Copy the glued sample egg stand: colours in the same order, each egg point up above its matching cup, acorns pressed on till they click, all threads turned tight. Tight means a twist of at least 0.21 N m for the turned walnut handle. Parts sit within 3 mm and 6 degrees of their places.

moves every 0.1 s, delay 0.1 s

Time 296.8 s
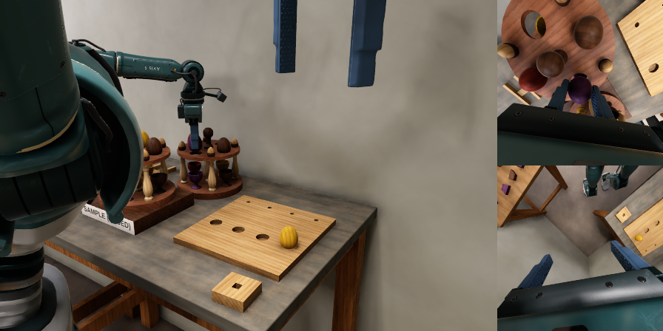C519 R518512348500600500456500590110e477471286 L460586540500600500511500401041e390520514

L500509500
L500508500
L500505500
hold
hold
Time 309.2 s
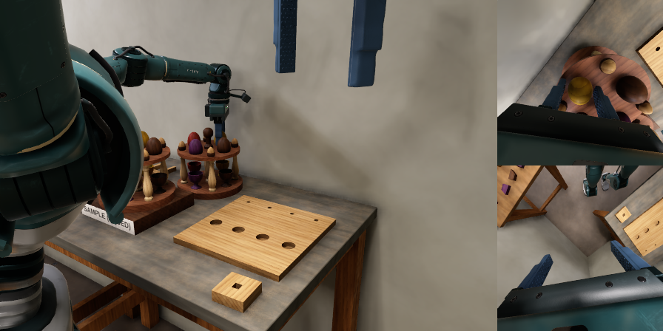C519 R518512348500600500456500590110e477471286 L477586565500600500494500400052e423521512

L498454493
L495450486
L493452479
L491455471
L489459465
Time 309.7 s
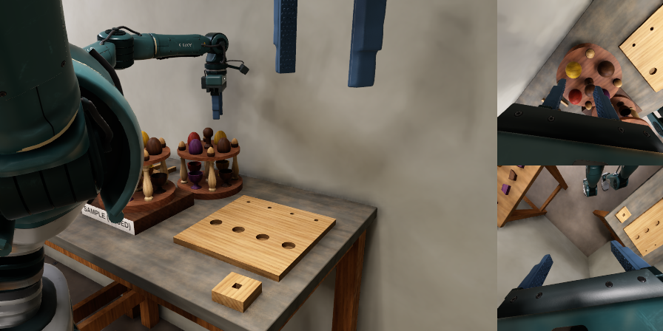C519 R518512348500600500456500590110e477471286 L475562557501600500494500400052e412510513

L488464461
L488470459
L489479462
L490488468
L493499476
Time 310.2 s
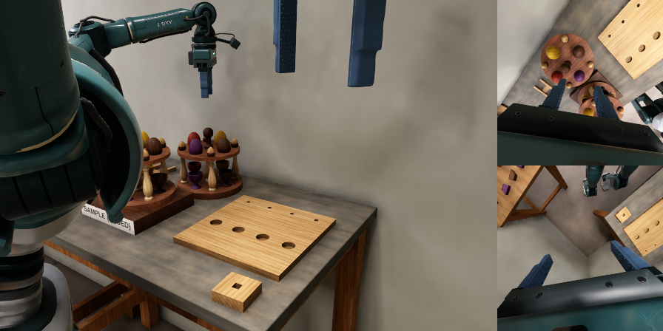C519 R518512348500600500456500590110e477471286 L469546537501600501493501400052e399508513

L496507484
L498507492
L499503497
hold
hold
